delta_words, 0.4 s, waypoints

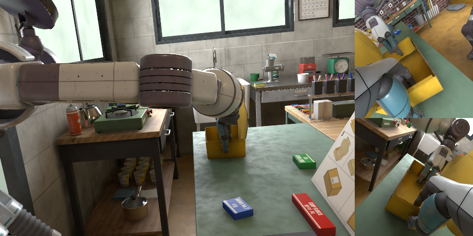R 153 414 1187, 0 100 1, 11 -1 99, 4, tips 22 43 151, 23 81 154, 9 55 84. L 171 435 1406, 1 100 4, 5 -4 100, 70, tips 21 -13 153, 29 -104 154, 5 -103 154. Base. Camera 1280, -2 23 97, 100 9 0

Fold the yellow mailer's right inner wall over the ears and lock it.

R right 2 down 26 near 4 tipnear 1 close 4t500501500i501492499m500500502 L right 1 down 18 away 4 tipaway 3 open 1t500500500i500503500m500500500 B500501500
